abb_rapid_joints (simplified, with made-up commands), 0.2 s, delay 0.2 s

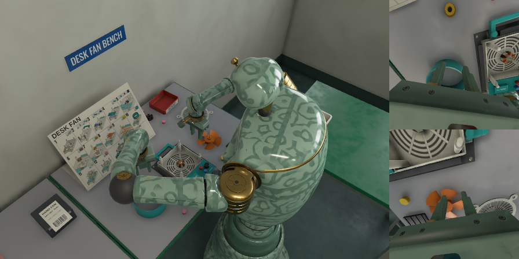R joints 53 44 -69 118 97 -117 31, 381 -186 62, 0 -2 -100, 97 -25 0, 34. L joints 99 27 -112 95 113 -81 47, 483 124 110, 0 1 -100, -70 -72 0, 40. Torso joints 329. Base. Camera -26 704 1231, 28 -59 -76, -91 -42 0
T_ROB_R: MoveAbsJ [53.0,43.9,-68.6,118.4,96.6,-116.9,30.8], v10, fine, tool0;
T_ROB_R: g_MoveTo 33.9;
T_ROB_L: MoveAbsJ [98.8,27.1,-112.3,95.2,112.6,-81.4,47.2], v10, fine, tool0;
T_ROB_L: g_MoveTo 39.8;
Set_torso [328.9];
Set_base [0.0,0.0,0.0];

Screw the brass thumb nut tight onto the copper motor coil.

T_ROB_R: MoveAbsJ [52.9,44.0,-68.6,118.4,96.5,-116.8,30.8], v200, fine, tool0;
T_ROB_L: MoveAbsJ [98.7,27.1,-112.3,95.2,112.6,-81.5,47.2], v200, fine, tool0;
Set_base [-5.6,28.4,-11.0];
